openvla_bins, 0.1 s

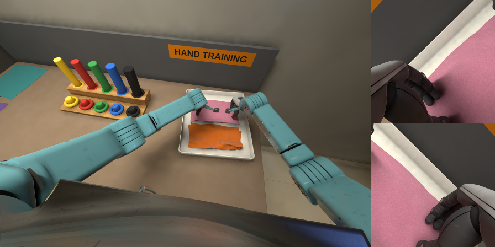R 246 -57 740, 0 53 85, 9 -84 53, 30, tips 15 24 124, 21 69 126, 4 69 125. L 64 -70 749, 0 54 84, -9 84 -53, 30, tips 15 -25 124, 22 -69 125, 4 -69 125. Base. Head 9 57. Camera 1412, 0 -54 -84

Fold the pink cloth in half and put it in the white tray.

128 129 128 128 128 128 82 128 128 128 128 128 128 128 128 128 128 129 127 128 128 128 79 128 128 128 128 128 128 128 128 128 128 128 128 128 128
